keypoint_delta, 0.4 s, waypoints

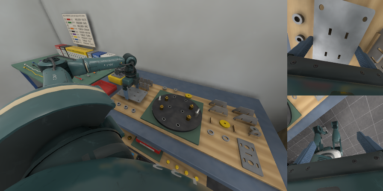R 325 98 -42, 0 100 0, 65 0 -76, 110. L -74 387 495, 0 100 -1, 49 1 87, 110. Base. Head 49 40. Camera 442, 0 64 77, 100 0 0

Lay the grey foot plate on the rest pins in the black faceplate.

R500500500 L507469497495499493505500510 B500500500
